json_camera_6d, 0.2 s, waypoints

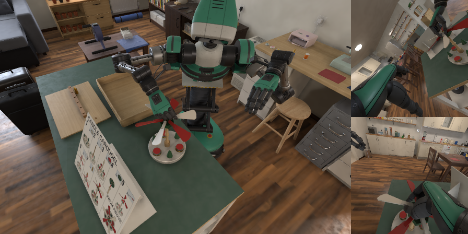R -3 -4 809, 48 54 70, 25 67 -69, 0, tips 15 35 125, 16 56 126, 6 45 63, -10 43 56, -22 42 51. L 318 -42 755, -11 92 39, 69 -21 69, 96, tips 15 12 123, 21 -106 124, 4 -106 125, -13 -107 122, -28 -104 102. Base. Camera 834, 2 -67 -74
{"right": {"position": [-0.003, -0.004, 0.809], "rotation": [0.842, -0.507, -0.187, 0.252, 0.675, -0.693], "gripper": 0.000, "thumb": [0.015, 0.035, 0.125], "index": [0.016, 0.056, 0.126], "middle": [0.006, 0.045, 0.063], "ring": [-0.010, 0.043, 0.056], "little": [-0.022, 0.042, 0.051]}, "left": {"position": [0.318, -0.042, 0.755], "rotation": [-0.712, -0.342, 0.613, 0.694, -0.211, 0.689], "gripper": 0.096, "thumb": [0.015, 0.012, 0.123], "index": [0.021, -0.106, 0.124], "middle": [0.004, -0.106, 0.125], "ring": [-0.013, -0.107, 0.122], "little": [-0.028, -0.104, 0.102]}, "base": [0.000, 0.000, 0.000]}

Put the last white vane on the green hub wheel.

{"right": {"position": [-0.003, -0.003, 0.810], "rotation": [0.867, -0.476, -0.144, 0.256, 0.676, -0.691], "gripper": 0.000, "thumb": [0.016, 0.043, 0.123], "index": [0.017, 0.049, 0.123], "middle": [0.006, 0.044, 0.064], "ring": [-0.010, 0.043, 0.056], "little": [-0.022, 0.042, 0.052]}, "left": {"position": [0.318, -0.042, 0.755], "rotation": [-0.712, -0.342, 0.613, 0.694, -0.211, 0.689], "gripper": 0.096, "thumb": [0.015, 0.012, 0.123], "index": [0.021, -0.106, 0.124], "middle": [0.004, -0.106, 0.125], "ring": [-0.013, -0.107, 0.122], "little": [-0.028, -0.104, 0.102]}, "base": [0.000, 0.000, 0.000]}
